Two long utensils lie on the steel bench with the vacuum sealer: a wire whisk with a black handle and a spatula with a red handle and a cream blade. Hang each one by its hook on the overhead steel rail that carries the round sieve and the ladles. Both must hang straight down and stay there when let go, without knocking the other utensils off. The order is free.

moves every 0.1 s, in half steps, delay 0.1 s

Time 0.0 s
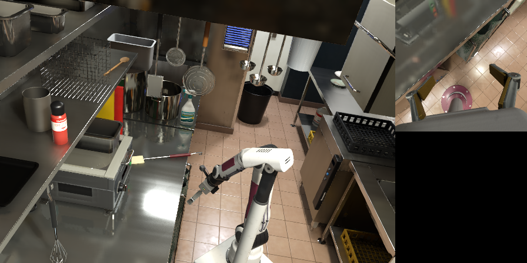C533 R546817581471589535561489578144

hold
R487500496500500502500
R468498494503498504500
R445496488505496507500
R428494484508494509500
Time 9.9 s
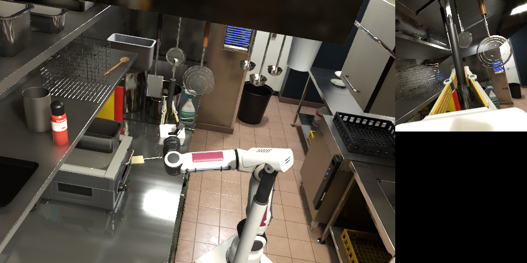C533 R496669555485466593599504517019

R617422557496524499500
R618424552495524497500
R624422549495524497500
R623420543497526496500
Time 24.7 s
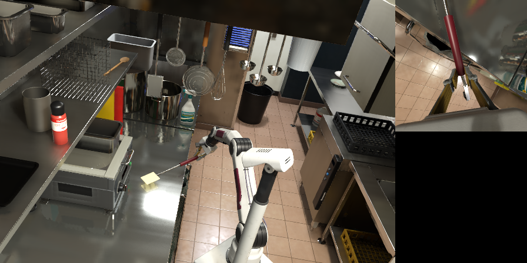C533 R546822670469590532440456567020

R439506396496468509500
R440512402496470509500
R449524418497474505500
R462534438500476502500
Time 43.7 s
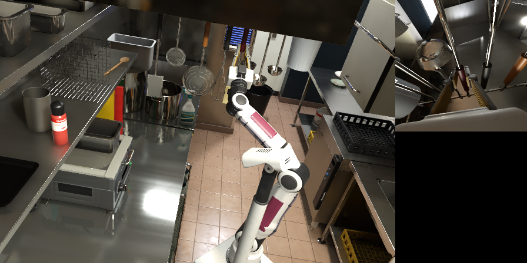C533 R563613588507450586400499508021

hold
hold
R499502496
R492510477499498504500
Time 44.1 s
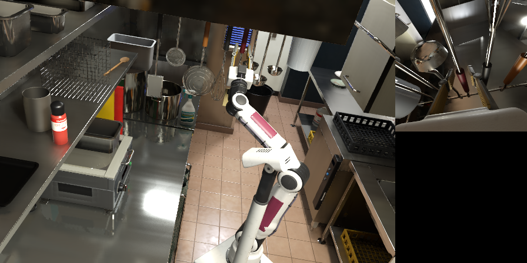C533 R563613588507450586400499508040

R483516456500496508500
R474516442502496508500
R468508439505496507500
R467498435509494506500
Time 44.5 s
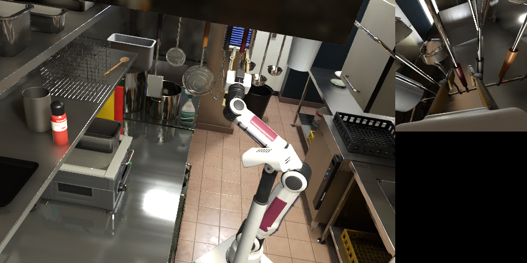C533 R560616580507450586400495506040

R469492433511490506500
R473490432512482500500
R473490436511474496515
R477498445507466493500
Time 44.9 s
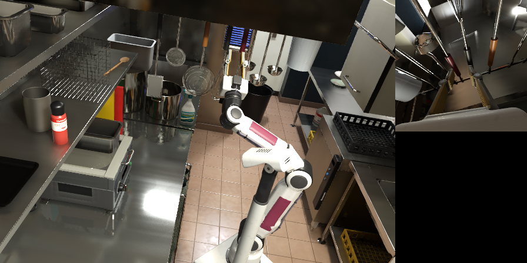C533 R554615567501445583400493497040

R475510456504462491539
R476520458502462491500
R473526456500466492532
R475526454499472494500
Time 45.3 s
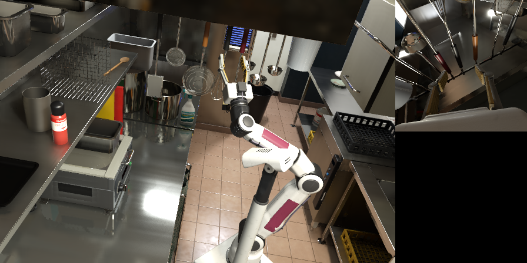C533 R550617558480443580403498475083

R478522459499478494500
R487512474
R496504489
R500502498500498500500
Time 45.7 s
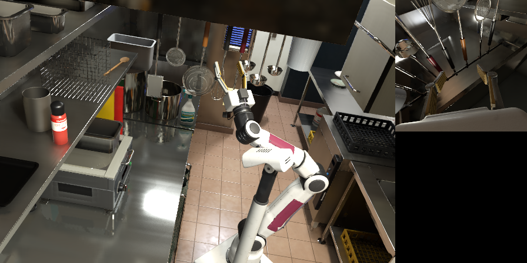C533 R546620552469444577407501463090

R500500500
hold
hold
hold
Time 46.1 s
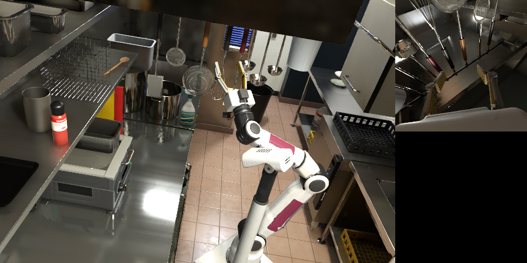C533 R546620552469444577407501463090

hold
hold
hold
hold
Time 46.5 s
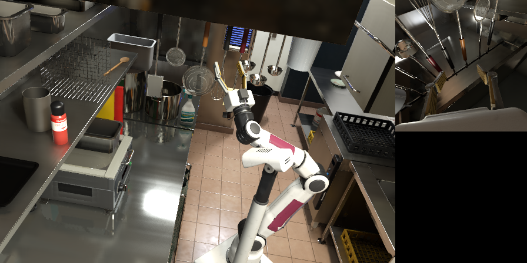C533 R546620552469444577407501463090

hold
hold
hold
hold
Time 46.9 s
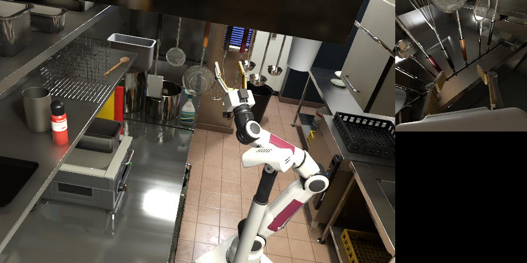C533 R546620552469444577407501463090

done
